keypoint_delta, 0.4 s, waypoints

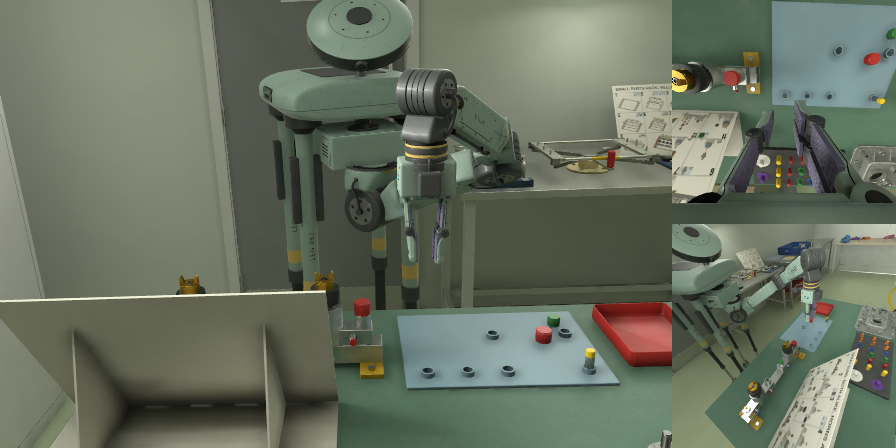R 126 353 894, -1 100 0, 100 1 0, 25. Base. Camera 1425, -2 32 95, 100 5 0

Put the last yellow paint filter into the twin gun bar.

R643538484502501489499500512 B500500500
